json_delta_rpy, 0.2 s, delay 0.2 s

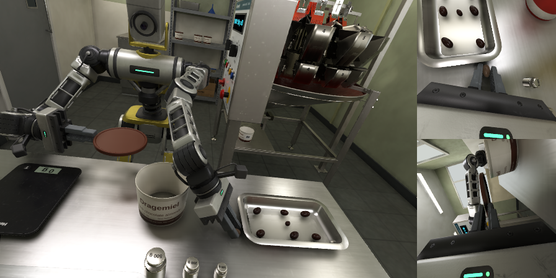R 495 -54 1028, 7 100 0, 0 0 -100, 9. L 670 340 922, 22 61 -76, 94 -34 0, 17. Camera 1008 204 1355, -86 10 -50, 2 99 15

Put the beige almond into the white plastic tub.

{"right": {"position": {"x": 0.0, "y": -0.1, "z": 0.0}, "grip": 0.06}, "left": {"position": {"x": -0.2, "y": -2.4, "z": 19.1}, "grip": 0.13}}
